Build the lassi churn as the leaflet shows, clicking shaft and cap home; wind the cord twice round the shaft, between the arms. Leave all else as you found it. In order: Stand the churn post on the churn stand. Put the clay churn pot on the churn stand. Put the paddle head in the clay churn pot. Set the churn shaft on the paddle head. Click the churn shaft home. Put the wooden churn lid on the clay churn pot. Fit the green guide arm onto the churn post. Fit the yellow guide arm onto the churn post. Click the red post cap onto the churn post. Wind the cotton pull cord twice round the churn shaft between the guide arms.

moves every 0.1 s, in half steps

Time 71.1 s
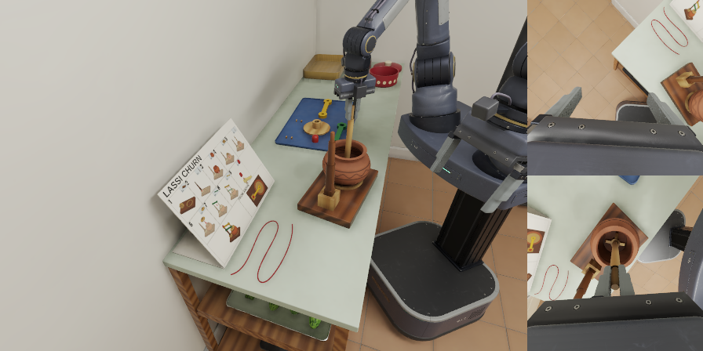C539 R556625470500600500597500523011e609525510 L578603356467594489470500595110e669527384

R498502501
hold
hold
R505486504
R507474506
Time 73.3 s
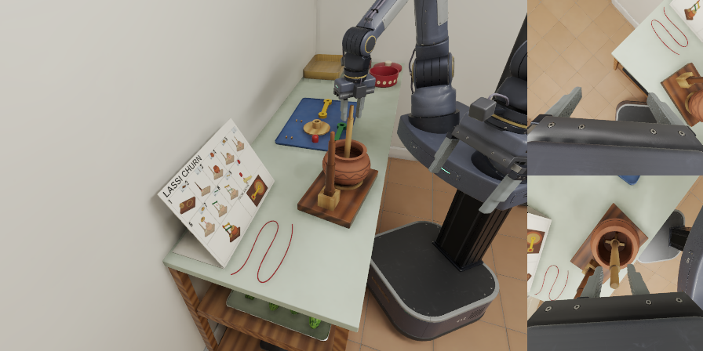C539 R556625470500600500597500523040e609525510 L577602356467594489470500595110e669527384

R502492501
R500478500
R501464504
R500454521504504499500
R497458541508506500500
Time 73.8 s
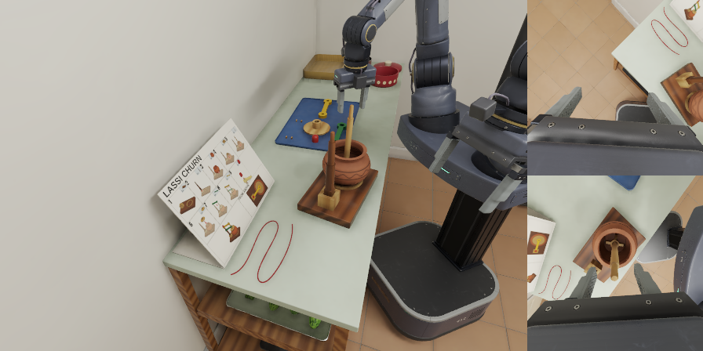C539 R556617473500600502598499521062e612524513 L577602356467594489470500595110e669527384

R492496566515510500500
R489538584519512499500
R487560594521514498500
R489560594523514500500
R491558595523512500500
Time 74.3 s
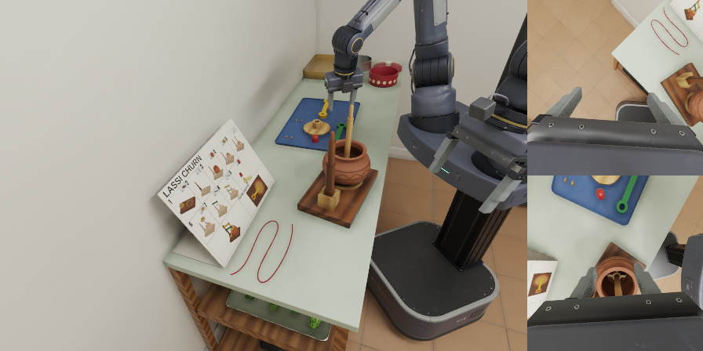C539 R553626493502598518599496511062e609525512 L577602356467594489470500595110e669527384

R491556595523512500500
R489558594523514500500
R489560594523514500500
R489558592521514500500
R489556592521514500500
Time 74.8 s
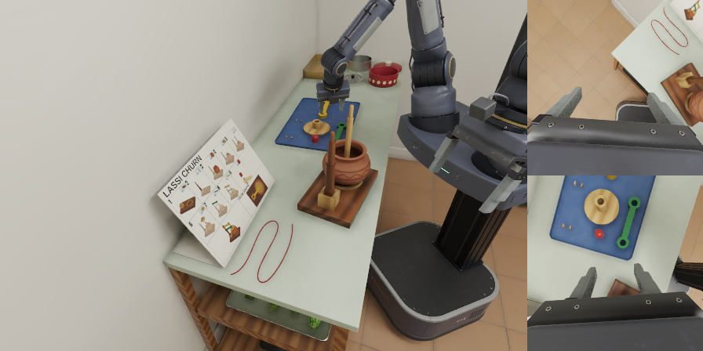C539 R549642517506593537600494498062e597529503 L577602356467594489470500595110e669527384

R489558594523514500500
R489558594523512500500
R489556592520512501500
R491556593520512501500
R491556593523514500500
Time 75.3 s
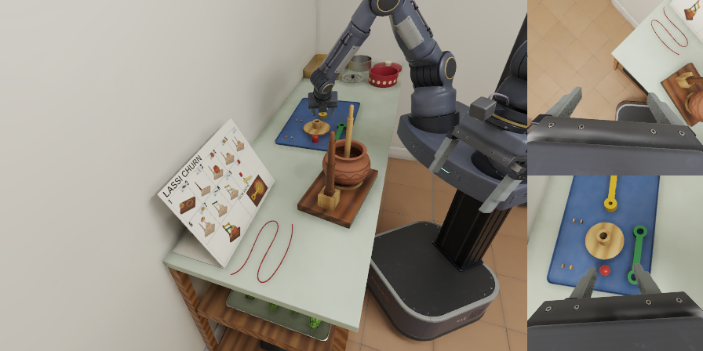C539 R546659545513582555598496483062e578542494 L577602356467594489470500595110e669527384

R489556592523514500500
R490554589521512500500
R492550583518510501500
R493538564514508502500
R496528546512508501500
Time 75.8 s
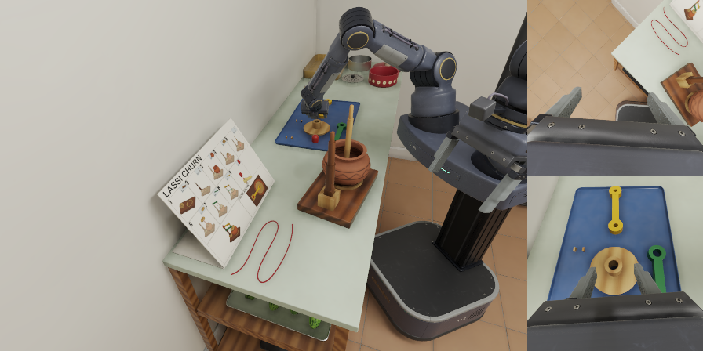C539 R543672566520572566596499472062e560564492 L577602357467594489470500595110e669527384

R498514522
R500504506
hold
R502498501
R501500502
R505516512
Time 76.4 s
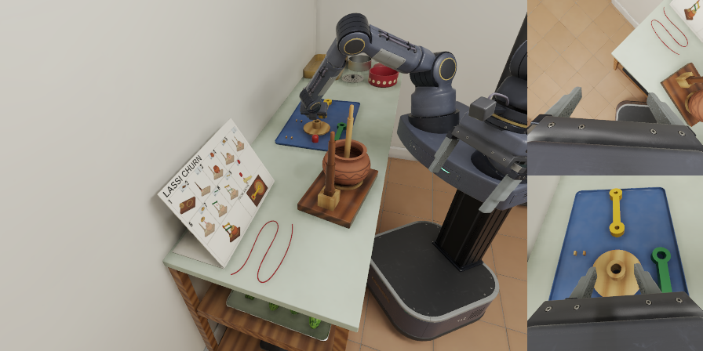C539 R543674568520571567596500471062e558567493 L577602356467594489470500595110e669527384

R509532521
R510546525
R508552523e477546515
R506548516e480544511
R504538507e486536506
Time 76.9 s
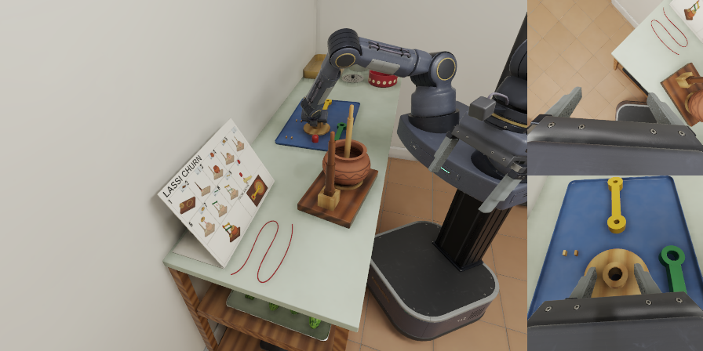C539 R545686573521571567596500471062e553578496 L577602357467594489470500595110e669526384

R502522501e492524500
R502508499e498508499
R502500501
hold
R502496501500500500460
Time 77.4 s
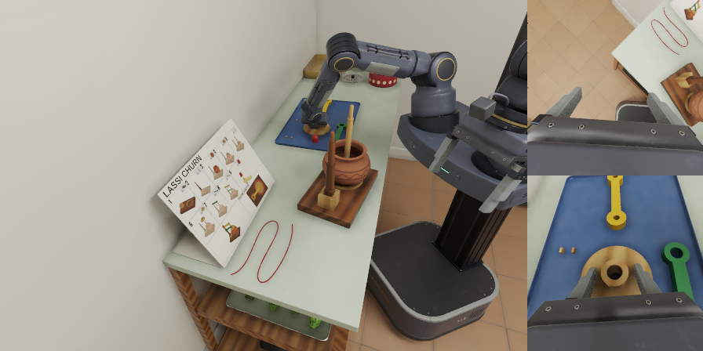C539 R545688573520571567596500471062e552581496 L577602356467594489470500595110e669527384

R502498501500500500460
R502498501500500500460
R502500501500500500460
R502498501500500500460
R502498501500500500490
R502496501500500500490
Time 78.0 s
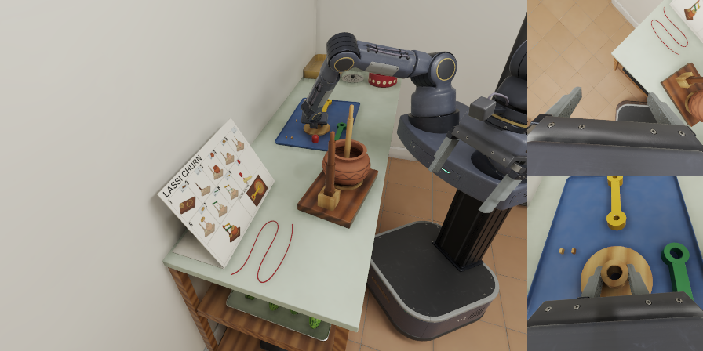C539 R545688573520571567596500471039e552581496 L577602356467594489470500595110e669526384

R502476499500500500490
R502452494
R505434481500496500500
R512424464502494501500
R516416448502494501500
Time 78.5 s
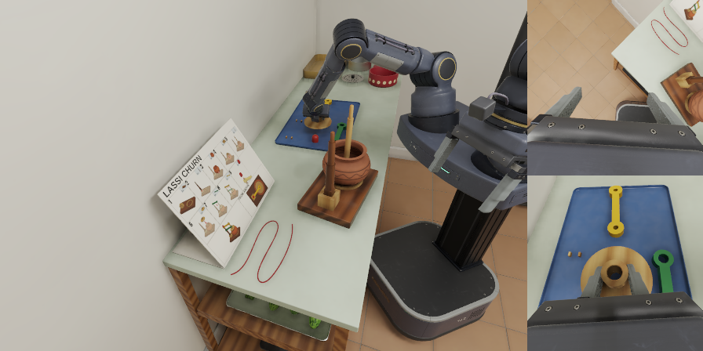C539 R545678570519571568596500473039e557569492 L577602357467594489470500595110e669526384

R519410439500494500500e562412463
R518406434501492498500e573408468
R520406433501492498500
R520406433500492500500
R520410435500492500500
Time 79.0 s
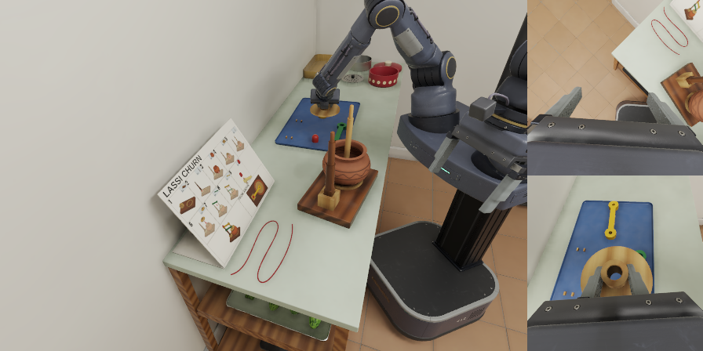C539 R550652552513571569598500481039e577546483 L577602356467594489470500595110e669526384

R518406434500490500500
R519410437502492499500
R519408432502492501500
R518412428500490500500
R515416423500490500500e586462526
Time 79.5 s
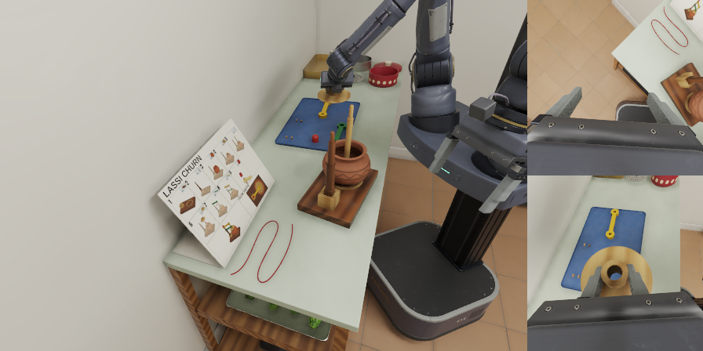C539 R555628534507571570600500490039e605529485 L577602356467594489470500595110e669526384

R512424420502490499500e571472521
R510430411502488499500e559482510
R508436405500486500500
R505444400500486500500
R501454397500486500500
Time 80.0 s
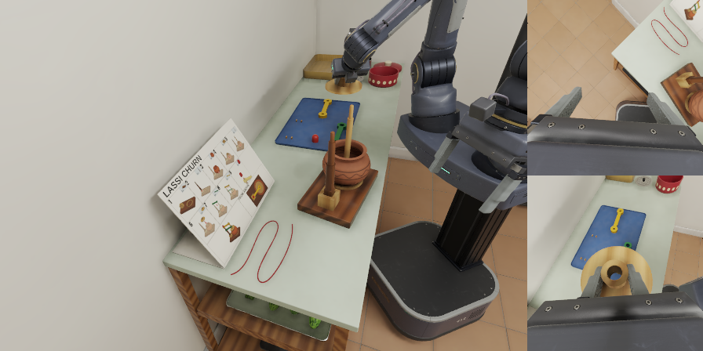C539 R558610510499571571600500502039e620524488 L577602356467594489470500595110e669526384

R496466393500484500500
R495472389500482500500
R495480391500484500500
R495488397500484500500
R494494417500486500500
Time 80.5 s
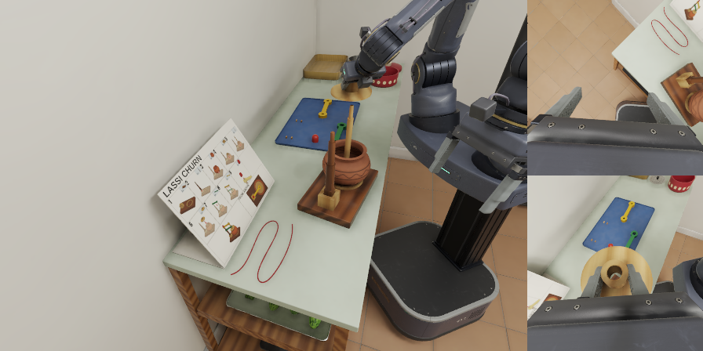C539 R556603481489571570599500517039e624528476 L577602356467594489470500595110e669526384

R496494441500490500500
R498496470
hold
hold
hold
hold
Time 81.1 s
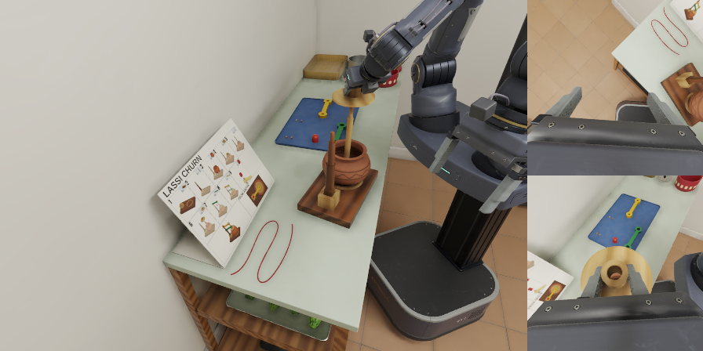C539 R556603472486571569598499521039e624530472 L577602356467594489470500595110e669526384

hold
hold
R501498504
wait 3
R501518502
R501536504499498502500
R501546504
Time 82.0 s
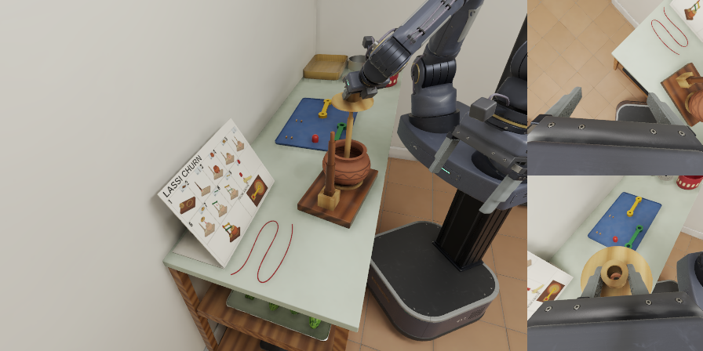C539 R555607473485570569598500521039e623530470 L577602356467594489470500595110e669526384

R501548502
R501548502
R501550502
R501554502
R501560502
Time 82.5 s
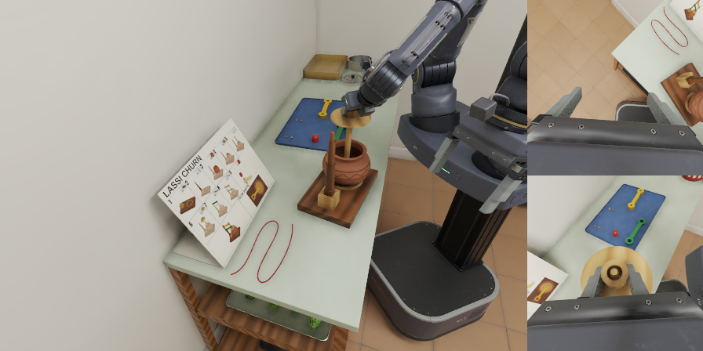C539 R555620473484570569598500522039e621534464 L577602356467594489470500595110e669526384

R502570501
R502582501
R501588502498500499500
R501582502
R503564503
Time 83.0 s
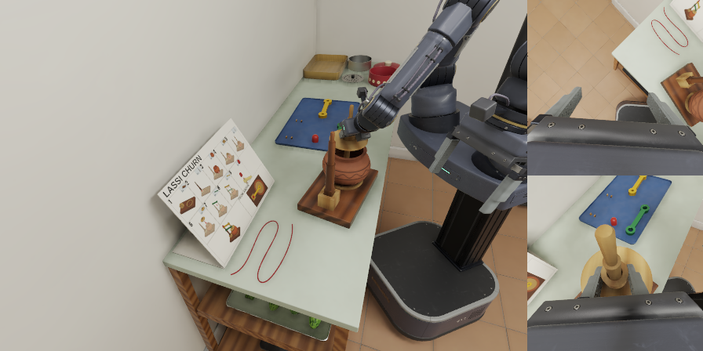C539 R555643473485571569598500522039e615544453 L577602356467594489470500595110e669526384

R501546502
R502534501
R502528501
R501516502
hold
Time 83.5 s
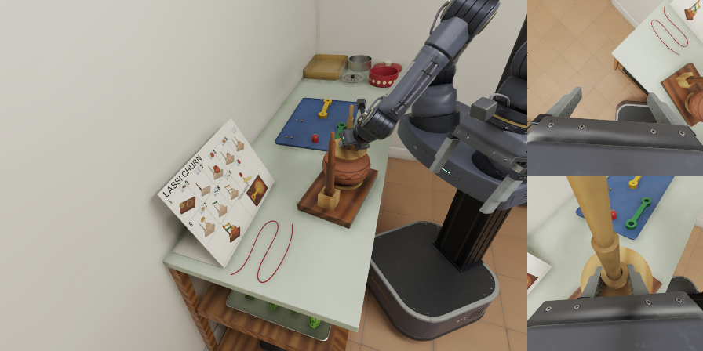C539 R556650473485571569598500522039e612549448 L577602356467594489470500595110e669526384

hold
R501502502500500500517
R501500502
hold
R501498502
R501496502
R500492500
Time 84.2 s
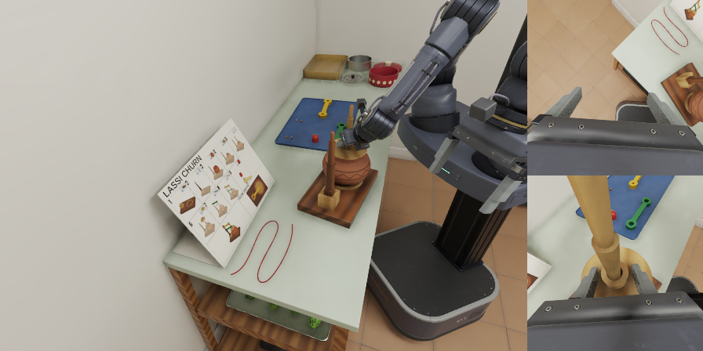C539 R556650473485571569598500522056e612549448 L577602356467594489470500595110e669526384

R504484486
R510472472
R520458456498502501500
R536452452496504501500
R565474474492506500500
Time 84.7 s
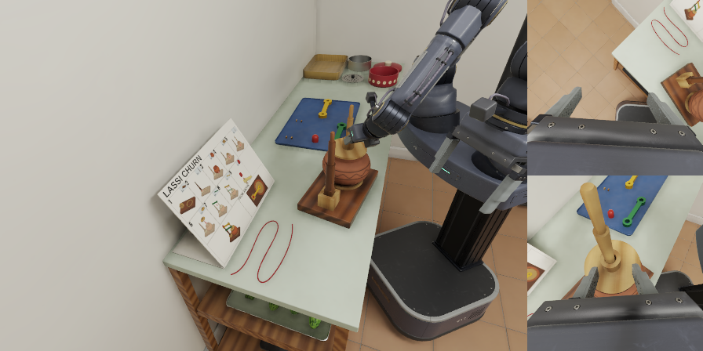C539 R560642464485572568598501520056e618545450 L577602356467594489470500595110e669526384

R592506505485510500500
R607526525483512502500e546464535
R605532533481514501500
R588536549479514500500
R571540565477516502500
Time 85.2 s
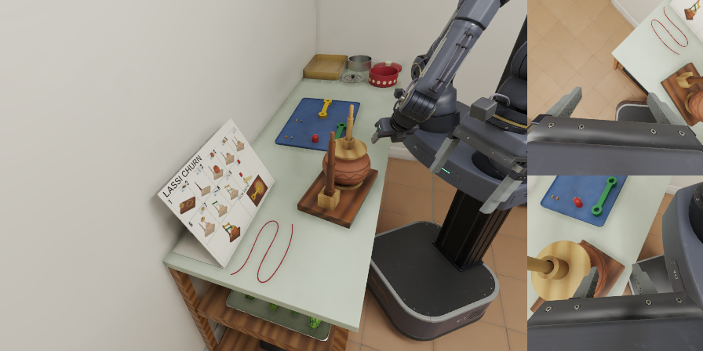C539 R586649472492582556600504508056e629537459 L577602356467594490470500595110e669526384

R537540583477518502500
R507540595477518502500
R481538599477516502500
R471536598479516502500
R468534595481514503500
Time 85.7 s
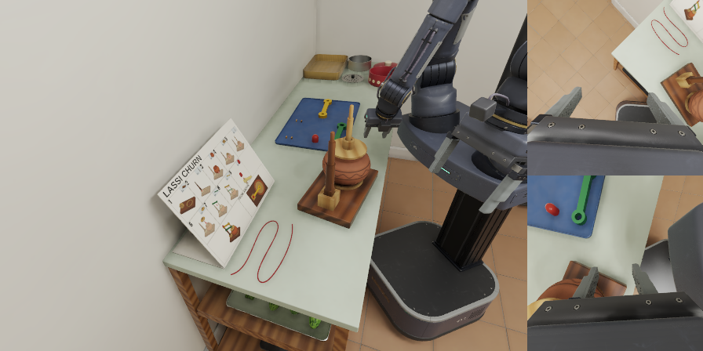C539 R586658493497591540600506493056e617532468 L577602356467594489470500595110e669526384

R465534596479514502500
R463532596479514502500
R463534598481514503500
R465534596481514501500
R467530590481512501500
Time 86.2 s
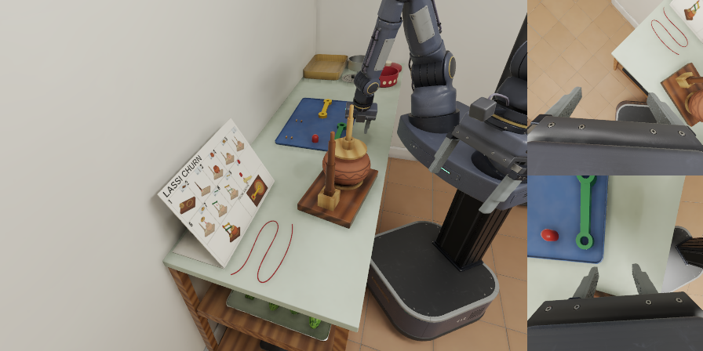C539 R576668518500597523598504479056e589535492 L577602356467594489470500595110e669526384

R467530590481512503500
R467530589482514503500e468524639
R469530589483514502500e482528626
R470528585483512502500e495530617
R475524576485510502500e504528601
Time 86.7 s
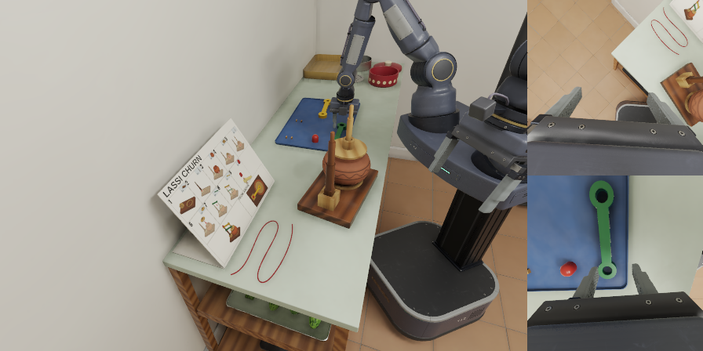C539 R567677543500600505594501466056e581541528 L577602357467594489470500595110e669526384

R482518559489510503500
R490510537493506502500
R496502514
hold
R502498499500500500500
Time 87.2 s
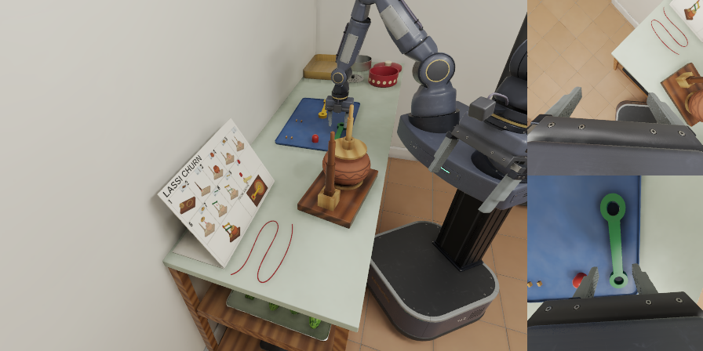C539 R564679550500600500593500463056e582544538 L577602357467594489470500595110e669526384

hold
hold
R502500501
R502504499
R503522497
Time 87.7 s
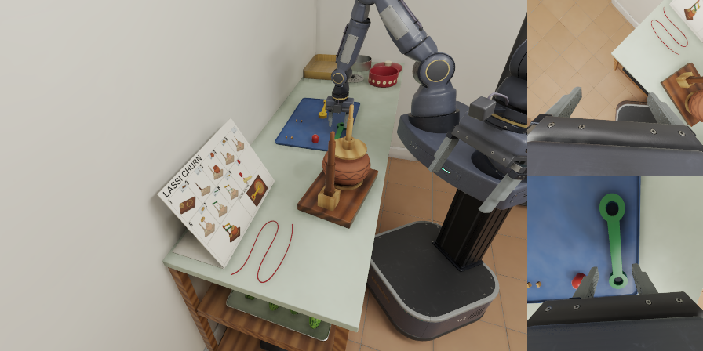C539 R564679549500600500593500463056e582545539 L577602357467594489470500595110e669526384

R504538495
R505550497
R503550497500502500500
R502546499
R502536501
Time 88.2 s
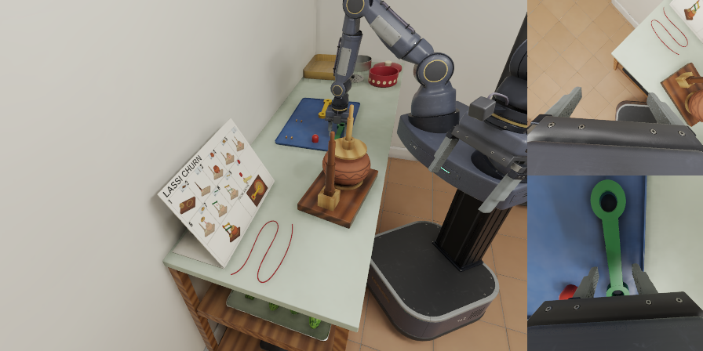C539 R565692549500600500592500462056e574555542 L577602357467594489470500595110e669526384

R502520501
R502506499
hold
hold
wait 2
R501498498
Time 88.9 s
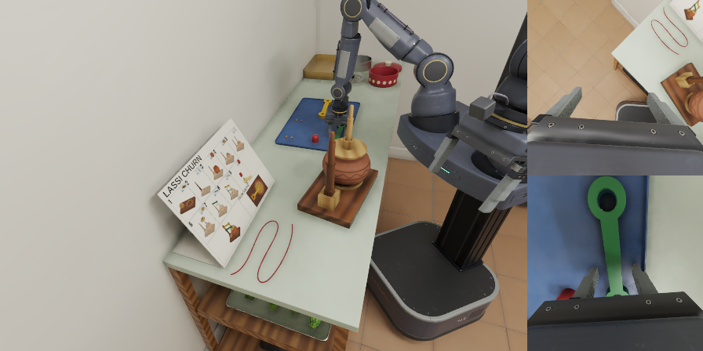C539 R565694549500600500593500462056e572557544 L577602357467594489470500595110e669526384

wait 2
R502498499500500500460
R502498501500500500460
R502498501500500500460
hold
R502500499500500500460
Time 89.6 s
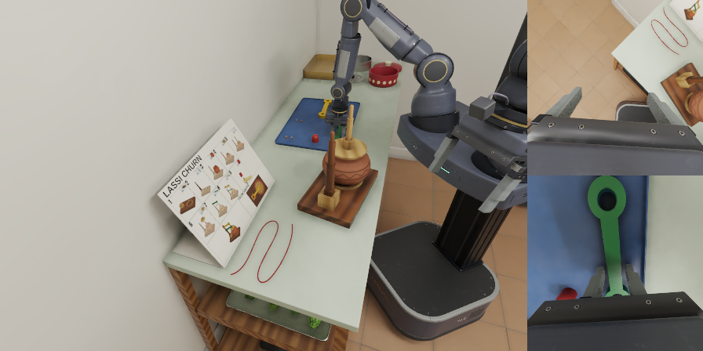C539 R565694548500600500593500462027e572557543 L577602357467594489470500595110e669526384

R502500501500500500473
hold
R502486499
R501464498500498500500
R501440490500490500500
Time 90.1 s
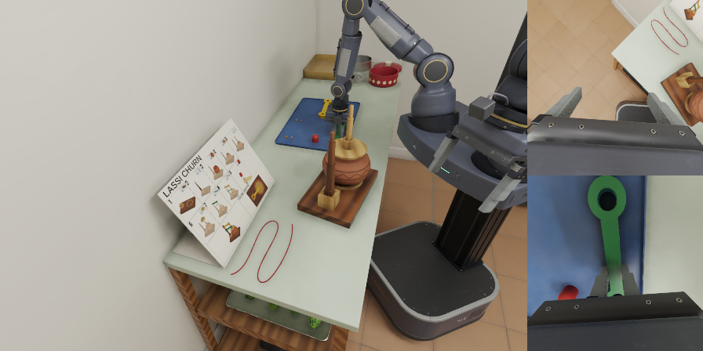C539 R565690548500600500593500462021e574554542 L577602357467594489470500595110e669526384

R502426478500482500500
R501418465500472500500
R501412459500464500500
R502410455500460500500
R504414455500462500500
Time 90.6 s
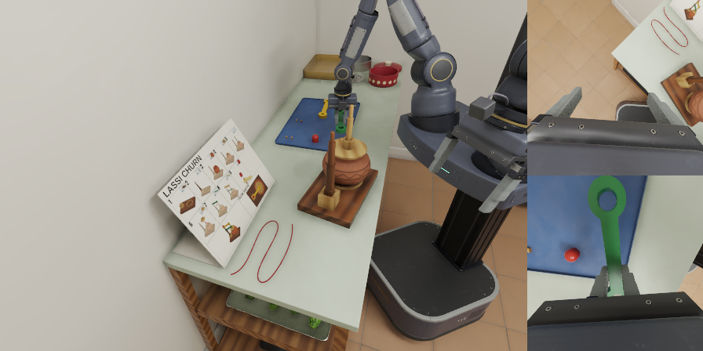C539 R565669539500600500599500489021e589536530 L577602356467594489470500595110e669526384

R502418455500462500500
R501420452500460500500
R503428453500460500500
R502434455500460500500
R500442454499460498500
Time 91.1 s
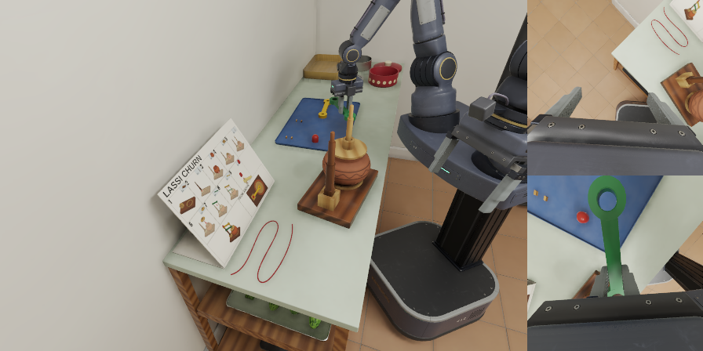C539 R565649527499600500597501524021e611527530 L577602356467594489470500595110e669526384

R500448454499460498500
R501452452500460500500
R503458453499460502500
R503462453500460500500
R502462455500460500500
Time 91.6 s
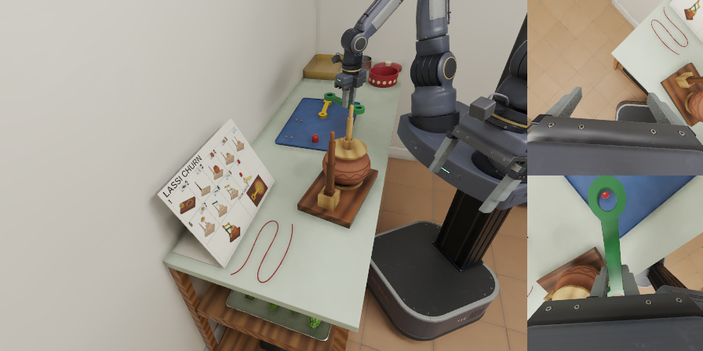C539 R565637515500600500582500558021e620526534 L577602356467594489470500595110e669526384

R500462454500462500500
R500462454498462499500
R503462453498460499500
R503462453500460500500
R502462455500460500500
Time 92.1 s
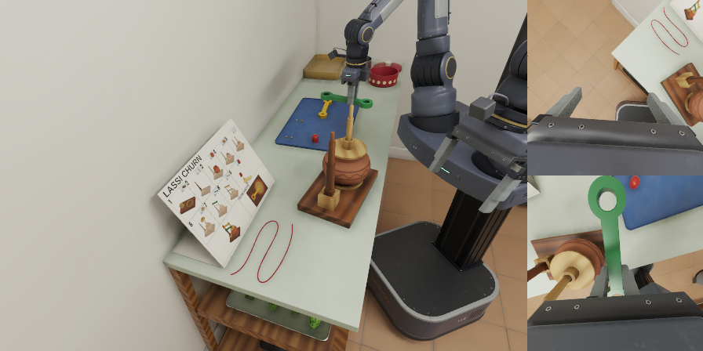C539 R565627502500600500555500583021e622526535 L577602356467594489470500595110e669526384

R502464455500462500500
R502464455500462500500
R502464455500460500500
R502462455500460500500
R502462455500460500500
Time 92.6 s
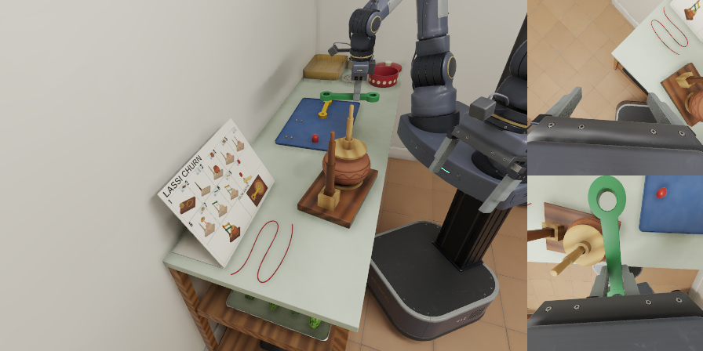C539 R565617490500600500522500598021e621526534 L577602356467594489470500595110e669526384

R502462455498462499500
R502464455498460499500
R502466455500460500500
R502468455500460500500
R500472454500462500500
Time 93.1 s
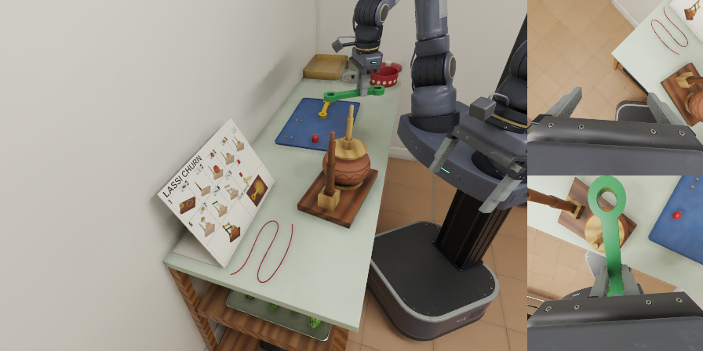C539 R565608478500600500485500599021e618526530 L577602356467594489470500595110e669526384

R502478455500462500500
R502482455500460500500
R502486455500460500500
R502492455498460499500
R502496455498460501500
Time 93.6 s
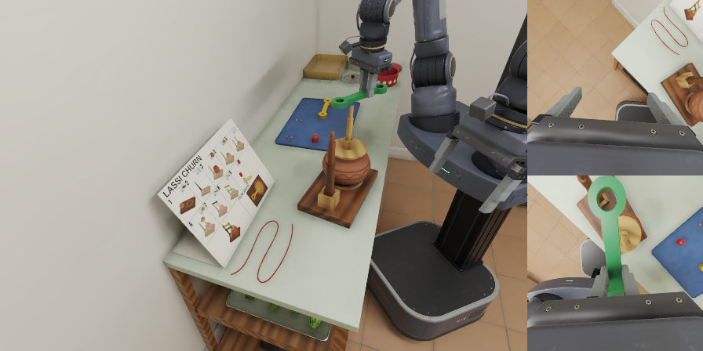C539 R565604467501600501454500589021e613525523 L577602356467594489470500595110e669526384

R501500457499462502500
R501504457500462500500
R501508457500462500500
R501512457500462500500
R504512464499468502500
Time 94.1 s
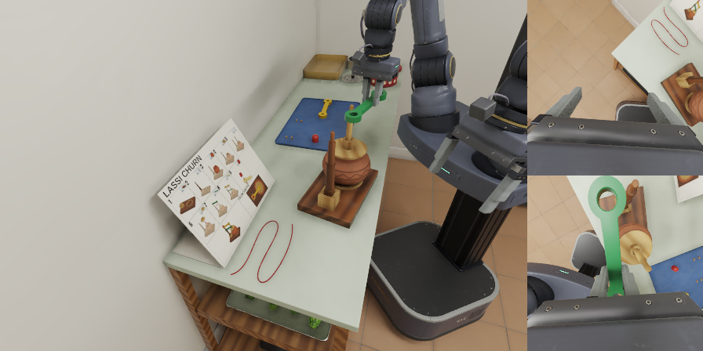C539 R565606454501600501423500564021e607525515 L577602356467594489470500595110e669526384

R502508471498474501500
R502504484498484499500
hold
hold
hold
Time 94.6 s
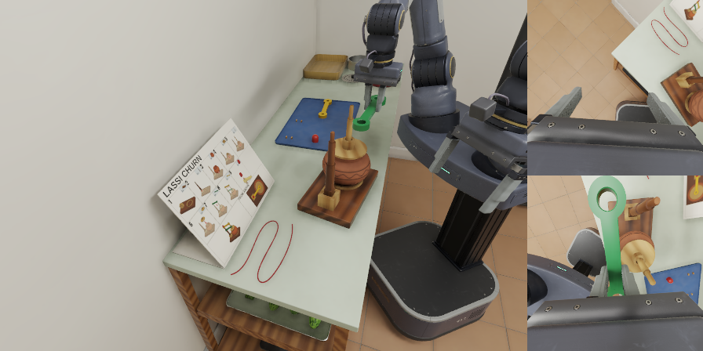C539 R565607449501600500416500554021e605526512 L577602356467594489470500595110e669526384

R501498502
R496498505
R479498517
R461500529
R443500540
R436504545501500502500
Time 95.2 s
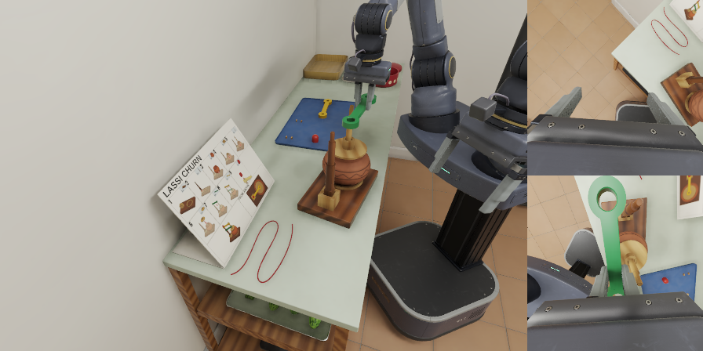C539 R557607454501600500416501554021e603526513 L577602356467594489470500595110e669526384

R448516538
R469528523
R489540511
R499546504
R502548501
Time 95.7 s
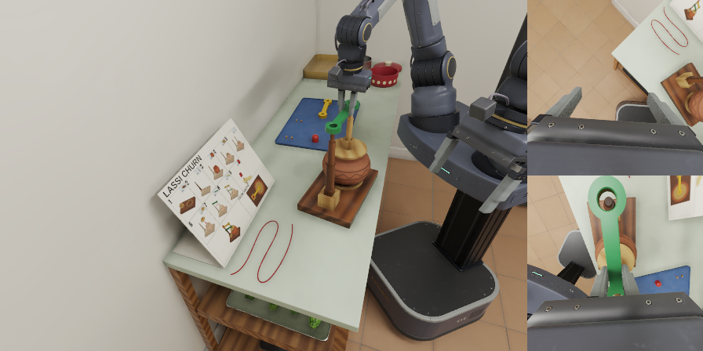C539 R549616460500600501416499554021e599528512 L577602356467594489470500595110e669526384

R502550501
R501552502
R501554502
R502564501
R502570501
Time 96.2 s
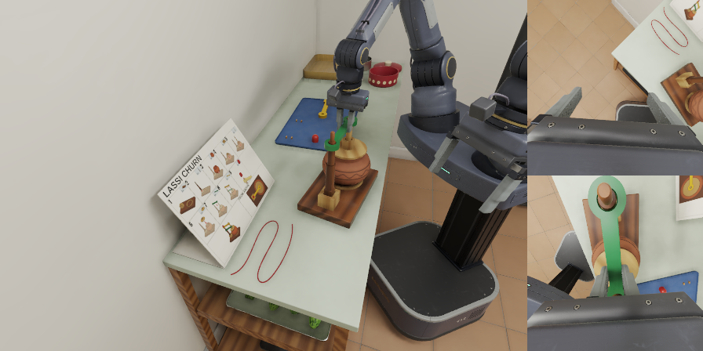C539 R549631460500600501416499554021e594530508 L577602356467594489470500595110e669526384

R502562501
R501546502
R504536501
R502526501
R501516502
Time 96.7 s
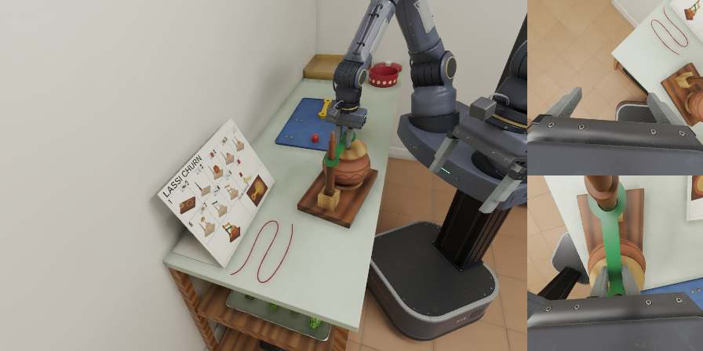C539 R549643459500600501416499554021e588533504 L577602356467594489470500595110e669526384

hold
hold
R501500502500498500535
R501498502
R501496502500500500500
hold
